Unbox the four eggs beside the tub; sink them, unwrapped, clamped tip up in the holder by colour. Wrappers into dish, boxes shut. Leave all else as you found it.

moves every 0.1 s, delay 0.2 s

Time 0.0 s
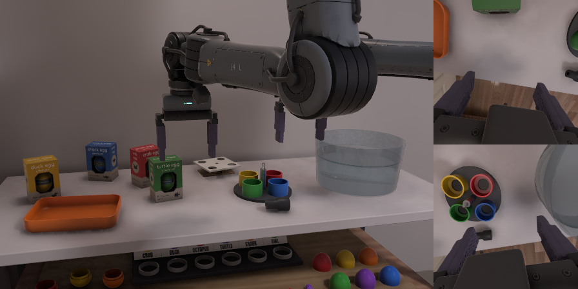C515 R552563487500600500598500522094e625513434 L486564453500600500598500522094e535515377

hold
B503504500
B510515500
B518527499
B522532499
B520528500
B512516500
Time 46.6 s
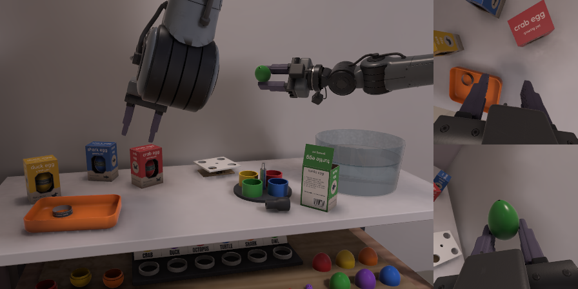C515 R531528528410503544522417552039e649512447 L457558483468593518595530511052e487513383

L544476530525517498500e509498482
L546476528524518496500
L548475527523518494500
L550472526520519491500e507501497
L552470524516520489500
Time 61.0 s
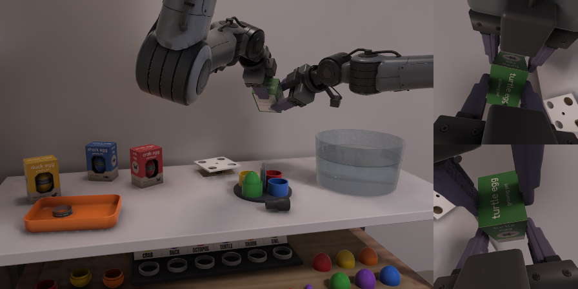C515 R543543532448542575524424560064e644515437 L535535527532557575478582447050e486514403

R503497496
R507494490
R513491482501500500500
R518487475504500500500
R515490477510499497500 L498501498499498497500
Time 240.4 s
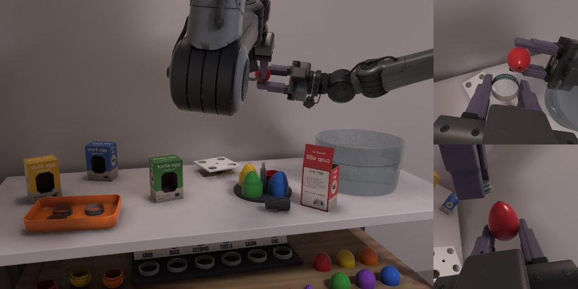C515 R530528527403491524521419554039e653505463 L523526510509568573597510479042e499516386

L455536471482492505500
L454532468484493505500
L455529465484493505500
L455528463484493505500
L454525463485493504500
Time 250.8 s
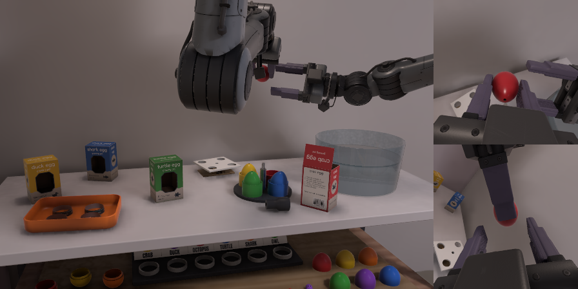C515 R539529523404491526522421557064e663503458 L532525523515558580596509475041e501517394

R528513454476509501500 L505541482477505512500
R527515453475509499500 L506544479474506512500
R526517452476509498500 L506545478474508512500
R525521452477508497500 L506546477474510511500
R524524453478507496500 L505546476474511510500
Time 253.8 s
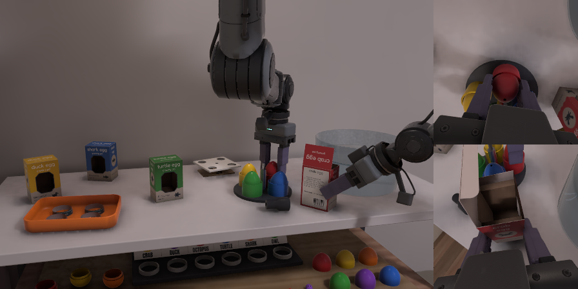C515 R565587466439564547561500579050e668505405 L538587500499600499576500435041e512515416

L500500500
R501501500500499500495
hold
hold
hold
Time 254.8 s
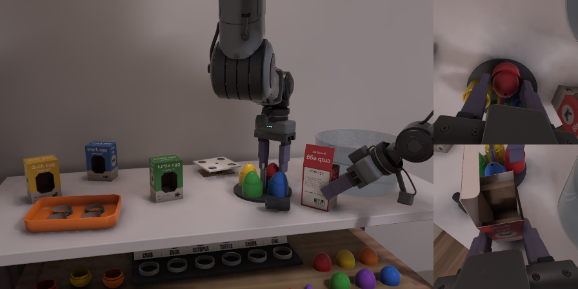C515 R565587466439564547561500580048e668505405 L538584500499600499576500434050e512515416

L493468500512517497500
R500499500 L491474500516521497500
R499490500e505498502 L491478500518522498500
R498479503500499499500 L492480500519522498500
R496466513503493496500 L492480501520521499500
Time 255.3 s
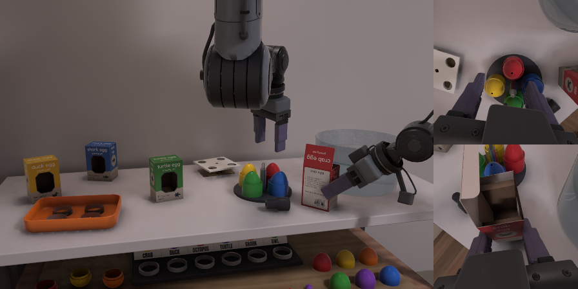C515 R566586466439564547561500580048e668505405 L535568500506598520554514417065e509517404

R492457524506487494500 L492479500520520500500e479497472
R487457536510484492500 L492478500520521501500e474495474
R483464544513483491500 L494479500520520503500e467493477
R480476552516485491500 L493478500520520505500
R481488558517490491500 L493478501520520506500
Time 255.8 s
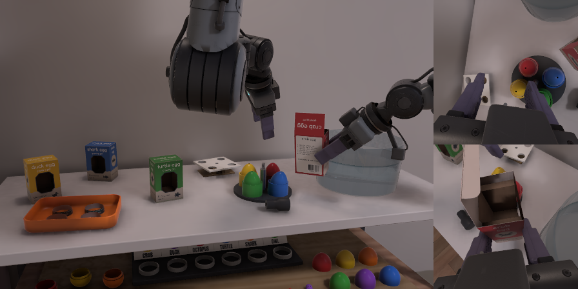C515 R562569475438566542546487588048e674504415 L531558500518586547523543413065e499516389

R487496561516496489500 L494478502519519508500
R494498563515502487500 L496479504518516510500
R496492563514506489500 L498483505514512509500
R492483560515507492500 L499489503509509506500
R484470550518503496500 L499494502505505503500
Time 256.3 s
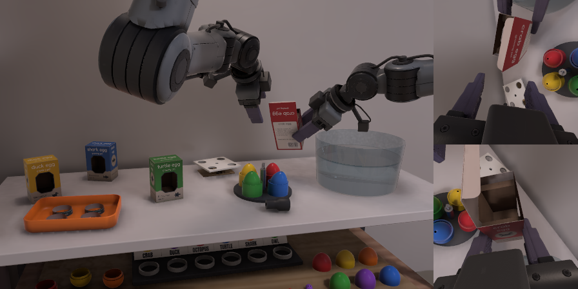C515 R554561510447564555527451583048e662510435 L528545501528567568482574435065e479510381

R478462537521498500500
R481467523519496501500
R486476512514496500500
R492487504507498500500
R497496501
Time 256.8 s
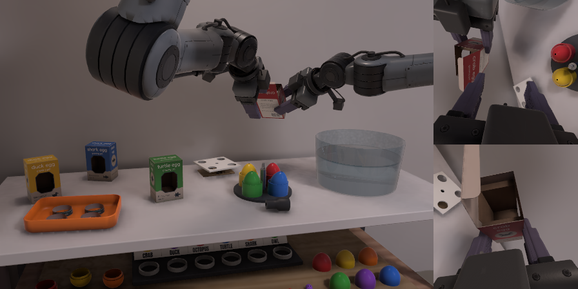C515 R545545532449544574525426562048e650512447 L528543501530564571475577441065e476508380

hold
hold
L504495508
L508490516e510507517
L511487523
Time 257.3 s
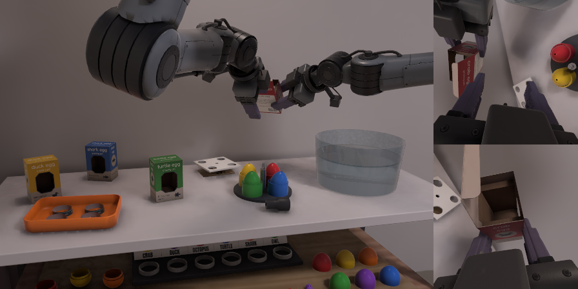C515 R543543532448542575525424560048e649512448 L528543502529564571475576440065e476508380

L511488525
L510492525
L510495523
L509499519
L507501515500500499500
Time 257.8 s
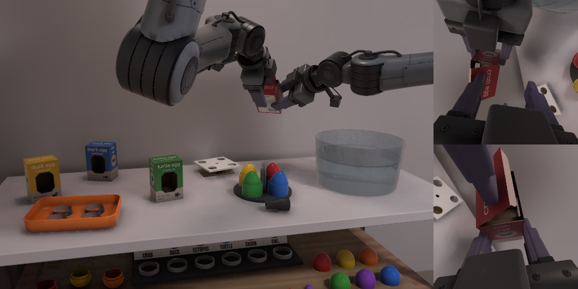C515 R543543532448542575525424560048e649512448 L533537513529564571475577441065e481512393

L504502511
L502503507
R499500499501499500500 L501502504
hold
hold
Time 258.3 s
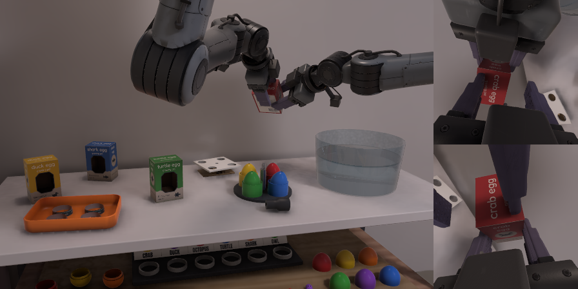C515 R544543533449542575525424560048e649512448 L536538521530564571476577441064e484513400

R499499497 L499495503501500500500
L497491506503500499500
R499500498 L495490510505500498500
L496493512506500497497
L499498511
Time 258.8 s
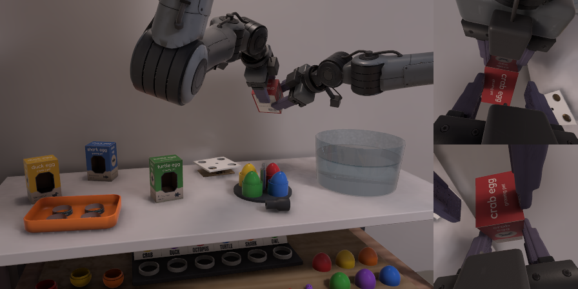C515 R543543532448541575524423559048e650512448 L535535522531561573477579443065e484513401

L502503508
L502503505
hold
L500500500501500500497
hold
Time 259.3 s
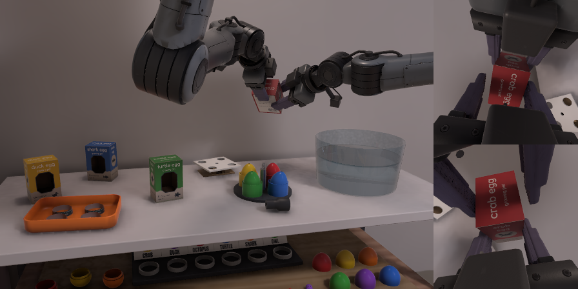C515 R543543532448541575524423559048e650512448 L535535527532558575478582447062e484513403

L500500499500500500497
L500500500
L500500500500500500497
hold
L500499500500500500497
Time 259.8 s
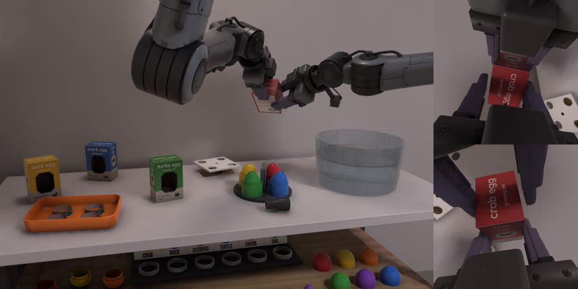C515 R543543532448541575525423559048e650512448 L535535527532557575478582447053e484513403

hold
L500499501500500500497
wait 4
R500501499500500499516
hold
hold
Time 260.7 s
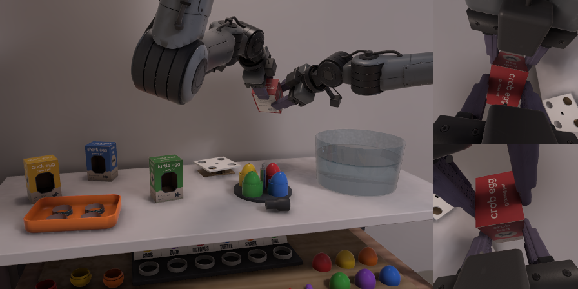C515 R543543532448541575525423559048e650512448 L535535527532558575478582447050e484513403

hold
hold
hold
R503497497
R507494490
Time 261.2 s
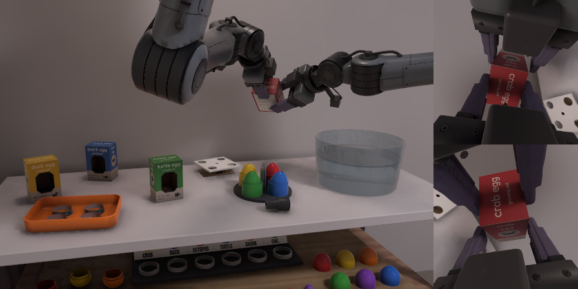C515 R543543532448542575524423559064e649512448 L535535527532557575478582447051e484513403

R513491482501500500500
R517487475504499500500
R514490477510499497500 L498501499500498497500
R506498488519499493500 L494501498499495492500e506502492
R499503497521500492500 L487502498497492486500e508503488
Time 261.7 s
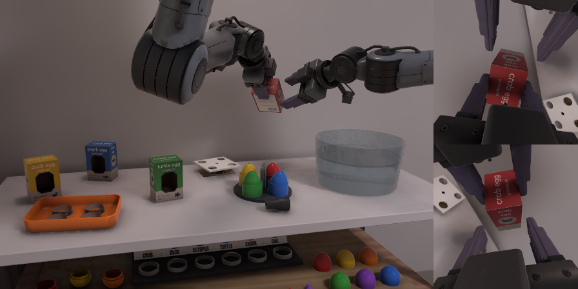C515 R549539523448539576523421556064e656511443 L535535527532557575479582447051e484513403

R498505501516501493500 L482503497496488480500
R498503501510502495500 L478505496495486476500
L477506495493485475500
R499501500 L476505496491484476500
L477505497490484476500
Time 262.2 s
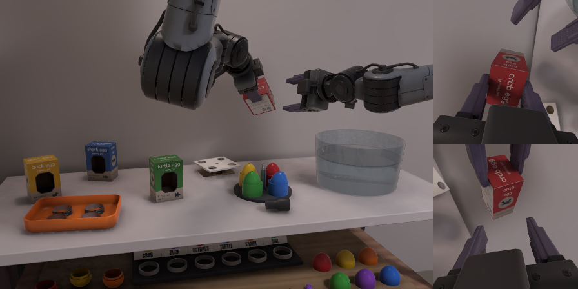C515 R549540522452522585513406532064e653513440 L526537525535551579518578441051e488514396

L477506496489484477500
L477507496488483478500
L477508496486483479500e512503501
L478507497485482480500
L477507498485481482500
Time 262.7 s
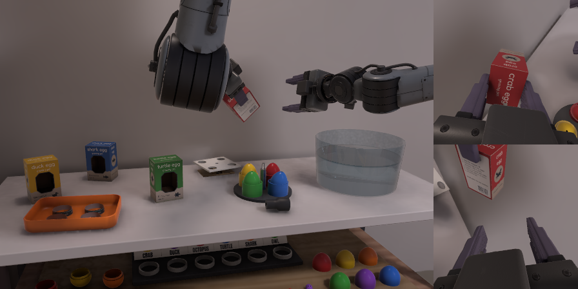C515 R549540522452522585513406532064e653513439 L513540523533552579566547441051e493515392

L477508497485480483500
L477509496484479484500
L477509496484478486500
L477509497484477488500
L477509497484476490500
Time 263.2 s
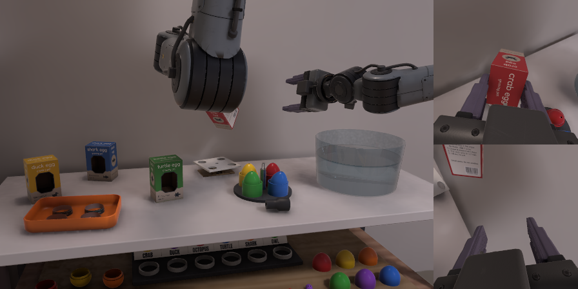C515 R549540522452522585513406532064e653513439 L501545521523565573594505465051e499517396

L477509496484476491500
L478509495485475492500
L478508495485474493500
L479508494485474494500
L479508494486474494500
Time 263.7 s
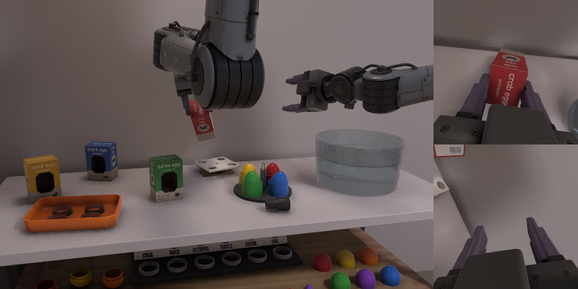C515 R549540522452522585513406532064e653513439 L488550518506581558598483513051e505517403

L480508493488473493500
L481507493489473493500
L482506494489473493500
L482506494490472493500
L483507494492472493500
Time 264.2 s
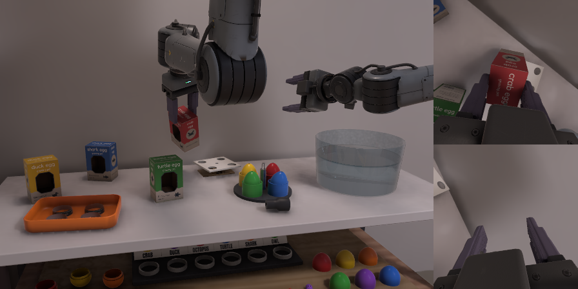C515 R549540522452522585513406532064e653513439 L477554515494593536575480563051e507517410

L484507494493472494500
L484506494493471494500
L484506494493471494500
L485507495494471494500
L485507495495471495500
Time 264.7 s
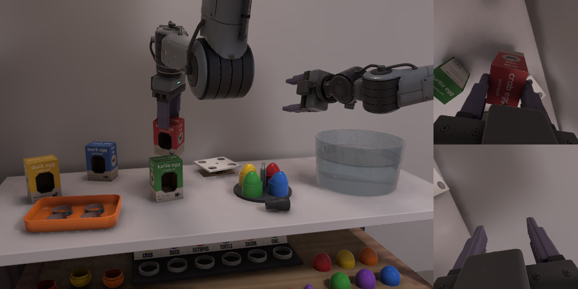C515 R549540522452522585513406532064e653513439 L469557512492598519534484593051e502515417

L485507495495471495500
L485508495495471495500
L486508495494470496500
L487509495494470496500
L487511495494471495500
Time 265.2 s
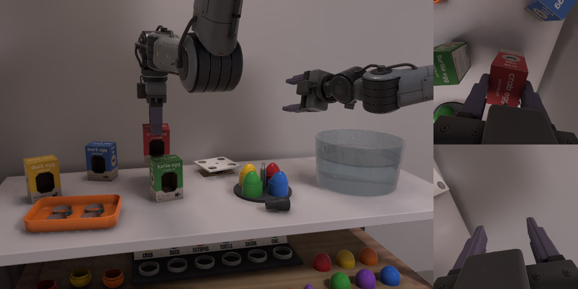C515 R549540522452522585513406532064e653513439 L461562509497600506478494597051e498513423

L489516495494475496500
L493522496495482497500
L496523497497490499500
L499518499499496500500
L500511500500500500513
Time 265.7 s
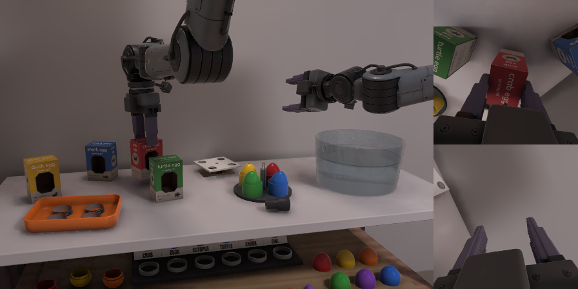C515 R549540522452522585513406532064e653513439 L454571506505600494433508574051e494510430

hold
hold
L500500500
hold
hold
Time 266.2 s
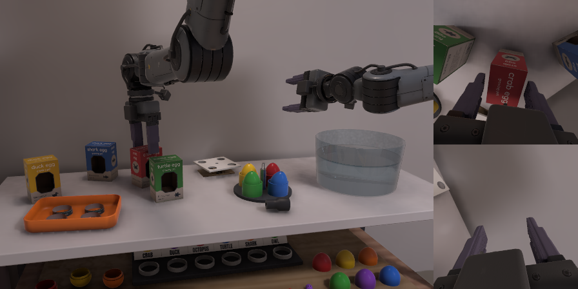C515 R549540522452522585513406532064e653513439 L454575506505600494432508573064e494510431

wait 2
L501490500
L504481499501502501497
L518481497502510506500
L535487494502519510500
L549495490501525510497
L554501487500527509500
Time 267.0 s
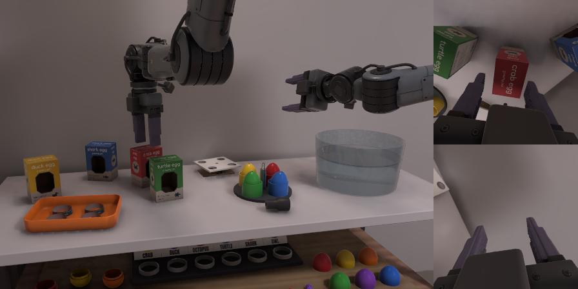C515 R549540522452522585513406532064e653513440 L457569506500600495437504578061e495512426

L555504485498527508497
L556505484498526506500
L556505483498526505497
L556506482498525504500
L555506483499525503500
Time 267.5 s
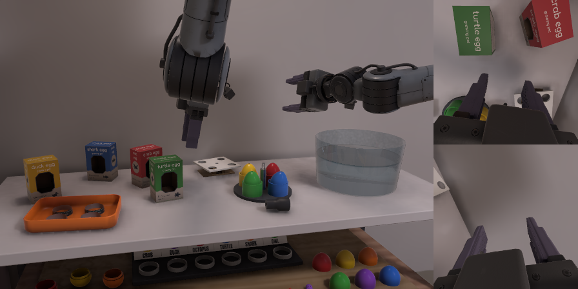C515 R549540522452522585513406532064e653513439 L486568499482598499481497598055e493515409

L556506483499524502500
L556507482500523502500
L556507483501522501500
L554510484500518500500
L550513487499513499500
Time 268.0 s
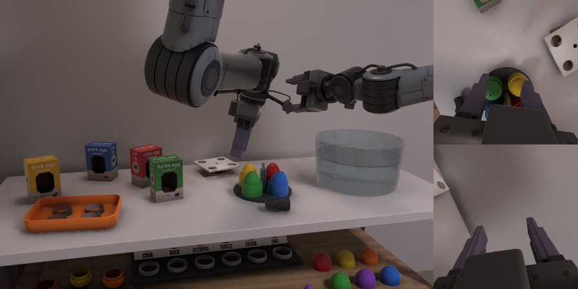C515 R549540522452522585513406532064e653513439 L517572489477597507528499596052e488515404

L538512491499508499500
L525509495499504499500
L511505498
L504501500
hold
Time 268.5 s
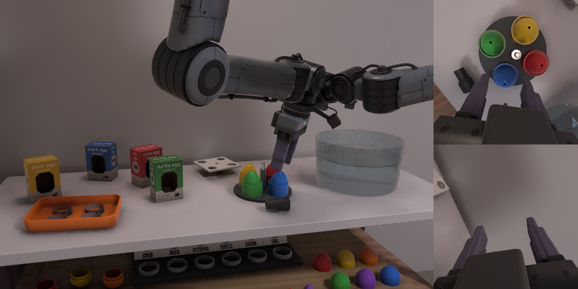C515 R549540522452522585513406532064e653513439 L540578482479597511548500588052e492515409

hold
R510500502 L498506500500501500500
R519500504 L496511501501502501500
R523500505 L497514501501503501500
R520500505 L496515502
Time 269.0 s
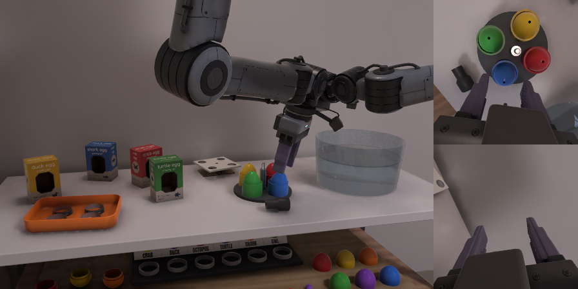C515 R552540522452522585513406532064e654512440 L541580482479597511549500587052e493515409

R512500503e513494505 L496514501500501500500
R504500501e505497504 L498510501
L499505501
R500500500
hold
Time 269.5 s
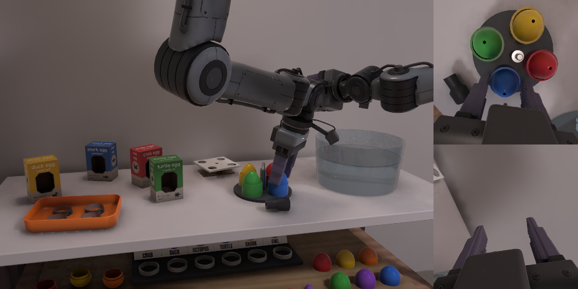C515 R559540524452522585513406532064e662509441 L539586483479597513551500586052e492515410

L500500500500500500497
hold
hold
hold
hold
L500500500500500500497
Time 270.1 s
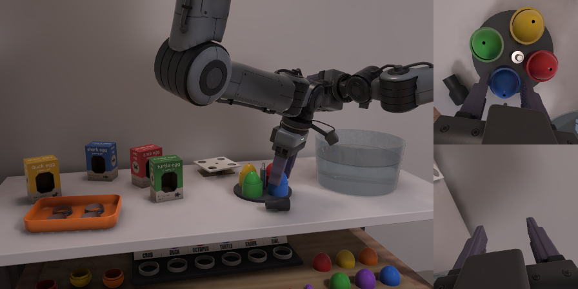C515 R559540524452522585513406532064e662509441 L539587483479597513551500586049e492515410

hold
L500500500500500500497
hold
L500500500500500500497
hold
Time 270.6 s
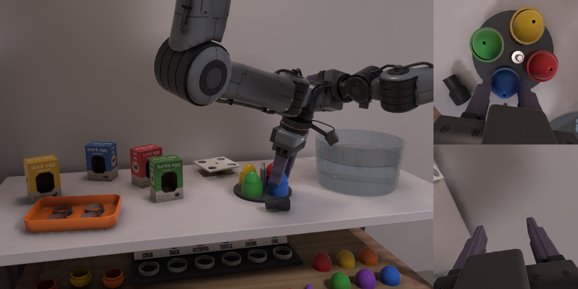C515 R559540524452522585513406532064e662509441 L539587483479597513551500586043e492515410

L500500500500500500497
hold
L500500500
hold
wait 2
L501496500499500498500
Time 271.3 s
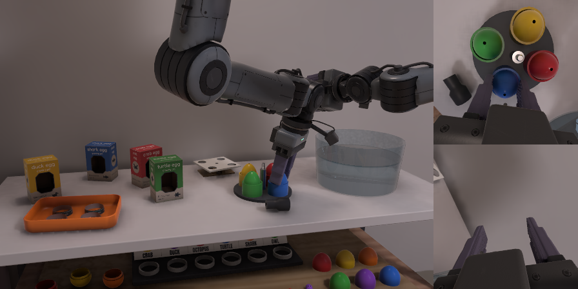C515 R559540524452522585513406532064e662509441 L539587483479597512551500586040e492515410

L501492501497500495500
L500492501495500491500
L499495501493500488500
L498497500493500489500
L498497500494500491500
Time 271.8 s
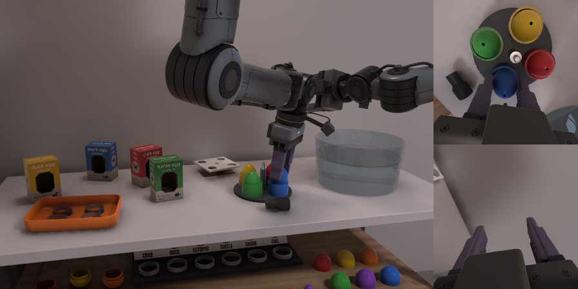C515 R559540524452522585513406532064e662509441 L539584484486599508551500586040e497516404

L499498500497500495500
hold
hold
hold
hold
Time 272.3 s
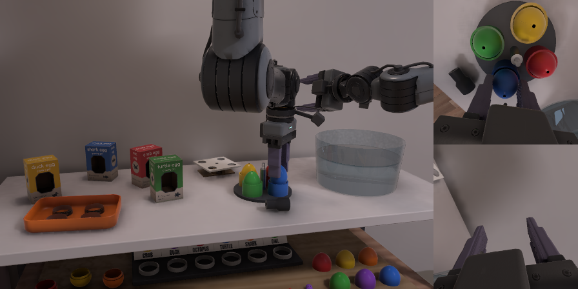C515 R559540524452522585513406532064e662509441 L539583483500600500551500586040e509517398

L500503500
L500507500
L500508500
L500507500500500500510
L500504500
L500502500
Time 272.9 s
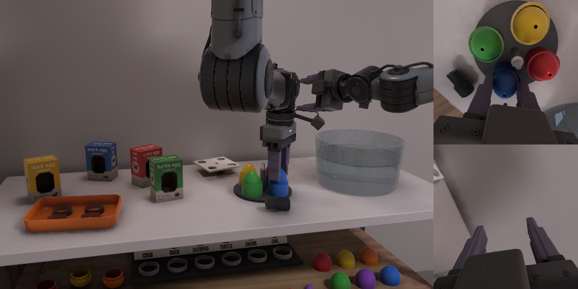C515 R559540524452522585513406532064e662509441 L539585484500600500551500586040e509517399

hold
hold
hold
hold
hold
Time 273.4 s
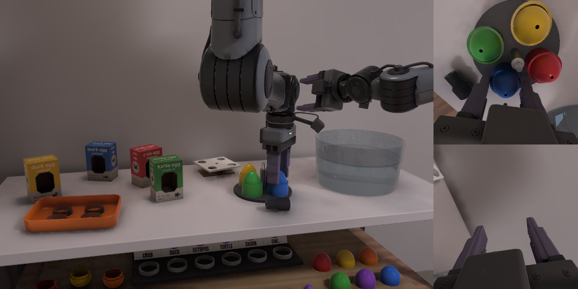C515 R559540524452522585513406532064e662509441 L539586484500600500551500586050e509517399

R499502499496500497512 L500490500
R498506497491501493500 L500480500501501500527
R498509495486502490500 L500475502507503498500
R497512492481503487500 L500475503514506496500
R498513489478502485500 L499481505520510495500
